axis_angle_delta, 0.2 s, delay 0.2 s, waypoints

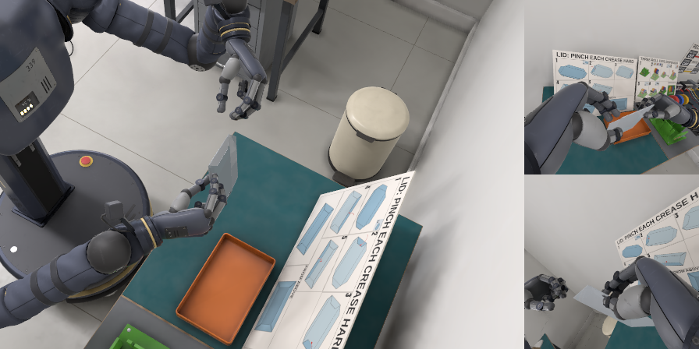R 561 -17 257, -9 99 -14, 98 11 14, 0, tips 15 41 124, 23 51 125, 6 52 124, -10 42 56, -22 42 51. L 526 117 303, -1 -81 -58, -99 8 -9, 16, tips 15 -31 124, 24 -62 125, 6 -62 125, -10 -41 66, -21 -40 59. Base. Camera 776 -399 1091, -14 46 -87, 89 45 9

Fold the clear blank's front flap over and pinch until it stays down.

right position: 0.5 -1.2 -0.7; rotation: 0.90 0.36 0.25 15.2; thumb: 0.6 3.7 -2.2; index: -0.5 -1.9 -1.0; middle: -0.1 -1.6 -0.9; ring: 0.0 0.1 -0.1; little: 0.1 -0.1 0.1
left position: -0.3 0.0 -1.7; rotation: -0.72 0.51 -0.47 16.2; gripper: 1.5; thumb: 0.0 -0.1 -0.1; index: 0.0 0.0 0.0; middle: 0.0 0.1 0.0; ring: 0.0 0.1 0.1; little: 0.0 0.0 0.0
base: 0.0 0.0 0.0
